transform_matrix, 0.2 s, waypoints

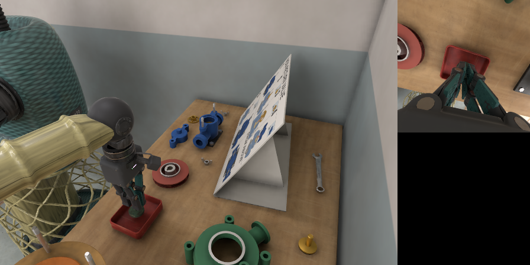R 526 -278 69, 0 0 -100, -21 -98 0, 5. Camera 798 -665 569, -20 79 -58, 97 22 -4
matrix: 0.977 -0.212 0.002 0.526 -0.212 -0.977 0.005 -0.278 0.001 -0.005 -1.000 0.069; gripper: 0.005

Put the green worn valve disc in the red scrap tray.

matrix: 0.977 -0.212 0.004 0.526 -0.212 -0.977 0.006 -0.277 0.003 -0.006 -1.000 0.063; gripper: 0.000
